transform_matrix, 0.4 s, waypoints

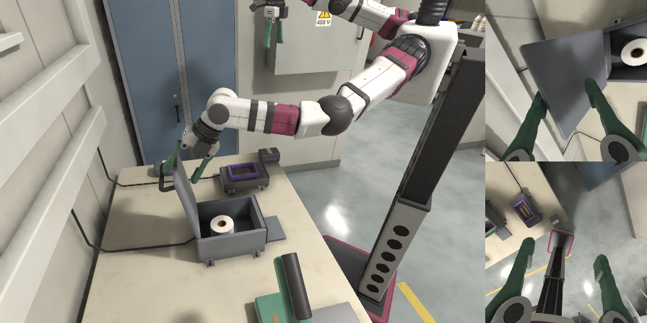R 526 40 491, 0 0 -100, 0 -100 0, 100. L 463 647 284, 39 38 -84, -60 -58 -55, 63. Camera 33 1034 700, 44 -70 -57, -84 -54 0
right matrix: 1.000 0.000 -0.001 0.526 0.000 -1.000 -0.001 0.040 -0.001 0.001 -1.000 0.491; gripper: 0.100
left matrix: 0.698 -0.600 0.392 0.463 -0.717 -0.583 0.384 0.647 -0.001 -0.549 -0.836 0.284; gripper: 0.063

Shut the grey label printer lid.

right matrix: 1.000 0.000 0.000 0.526 0.000 -1.000 0.000 0.040 0.000 0.000 -1.000 0.491
left matrix: 0.698 -0.632 0.338 0.427 -0.716 -0.617 0.326 0.613 0.002 -0.470 -0.883 0.272; gripper: 0.069
